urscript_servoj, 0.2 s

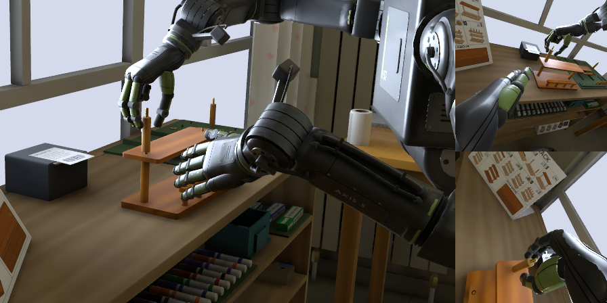R joints 94 38 -95 106 66 -56 44, 518 -65 170, 4 2 -100, 84 54 4, 25, tips 15 26 125, 23 67 125, 6 67 126, -10 41 63, -22 40 57. L joints -5 52 11 121 103 -71 21, 336 202 158, -35 -74 -57, -93 37 7, 30, tips 56 -104 74, 27 -144 97, 4 -154 102, -18 -145 97, -40 -123 85. Torso joints 384. Base. Camera 372 1247 469, 0 -97 -26, -100 -1 6
servoj([1.6344, 0.6708, -1.6534, 1.8552, 1.1493, -0.9769, 0.7634]) # right
rq_move(188) # right
set_thumb([0.015, 0.026, 0.125]) # right
set_index([0.023, 0.067, 0.125]) # right
set_middle([0.006, 0.067, 0.126]) # right
set_ring([-0.010, 0.041, 0.063]) # right
set_little([-0.022, 0.040, 0.057]) # right
servoj([-0.0927, 0.9069, 0.1863, 2.1202, 1.8040, -1.2445, 0.3609]) # left
rq_move(175) # left
set_thumb([0.056, -0.104, 0.074]) # left
set_index([0.027, -0.144, 0.097]) # left
set_middle([0.004, -0.154, 0.102]) # left
set_ring([-0.018, -0.145, 0.097]) # left
set_little([-0.040, -0.123, 0.085]) # left
set_torso([0.384])
set_base([0.000, 0.000, 0.0000])

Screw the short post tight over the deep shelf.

servoj([1.6045, 0.6993, -1.6179, 1.7419, 1.4866, -0.8539, 0.1738]) # right
set_index([0.023, 0.066, 0.125]) # right
set_ring([-0.010, 0.041, 0.064]) # right
set_little([-0.022, 0.039, 0.058]) # right
servoj([-0.0916, 0.9070, 0.1850, 2.1200, 1.8034, -1.2447, 0.3610]) # left
rq_move(176) # left
set_thumb([0.056, -0.104, 0.075]) # left
set_index([0.027, -0.143, 0.097]) # left
set_ring([-0.017, -0.145, 0.097]) # left
set_little([-0.040, -0.124, 0.084]) # left
